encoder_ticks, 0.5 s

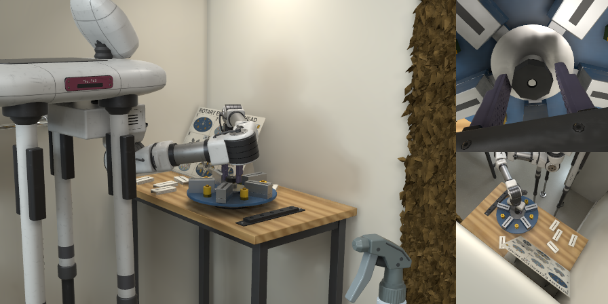R joints 67 99 -78 119 -77 96 51, 648 -47 91, -1 0 -100, -5 100 0, 52. Torso joints 590. Base. Camera -824 -1472 595, 70 69 -20, 70 -71 1
2812,3169,1155,3405,1175,3141,2630,52,590,0,0,2048

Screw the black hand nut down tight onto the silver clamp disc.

2808,3140,1176,3409,1155,3167,1852,52,588,0,0,2048
